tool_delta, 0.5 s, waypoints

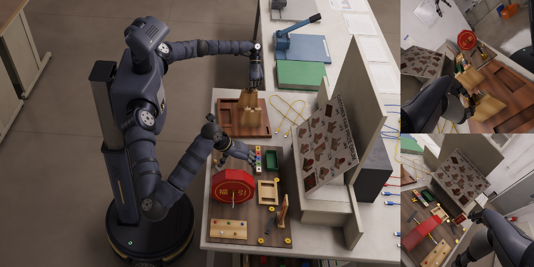R 154 1127 922, 0 100 0, 98 0 19, 96, tips 15 -12 123, 21 106 124, 4 106 125, -13 107 122, -28 104 102. L 306 1371 1646, 1 99 -11, 1 11 99, 9, tips 16 -30 124, 16 -63 125, 7 -45 63, -10 -43 55, -22 -42 51. Base. Camera 1535, 1 73 69, 100 -2 0

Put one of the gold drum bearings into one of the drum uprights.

R500500500t500500500i500500500r500500500 L498499505487509495491t501487496i502512496m500500500r500500500l500500500
